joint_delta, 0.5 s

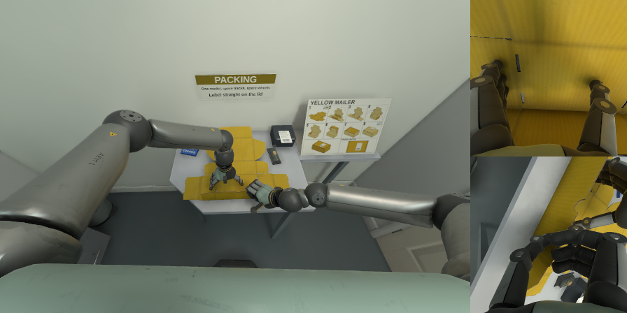R joints 48 51 -94 117 -20 -39 75, 443 -76 863, 42 42 -80, 58 55 59, 0, tips 0 0 144, 23 11 108, 0 11 108, -23 11 108. L joints 79 9 -119 73 -58 -2 -111, 524 52 817, 0 1 -100, 4 -100 -1, 126, tips 0 77 144, 23 -75 146, 0 -75 147, -23 -75 146. Torso joints 844. Base. Head 1 53. Camera 125 -1 1563, 61 1 -80, 2 -100 0

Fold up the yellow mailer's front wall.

R520548487491498604426500t500505497i500500500m500500500r500500500 L490505494496517501483492t500496502i500505502m500503501r500505502 T499 B500500500
